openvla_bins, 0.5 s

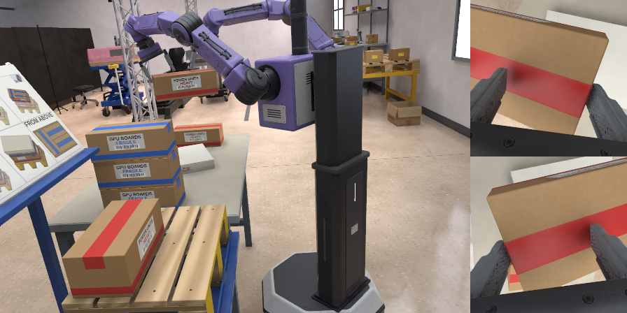R -137 -377 1583, -23 95 23, -94 -15 -32, 94. L -309 -347 1541, 42 83 36, -87 49 -11, 94. Base. Camera 565, -9 -94 -32

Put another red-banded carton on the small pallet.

127 128 128 128 128 128 255 128 128 128 128 128 128 255 4 115 173
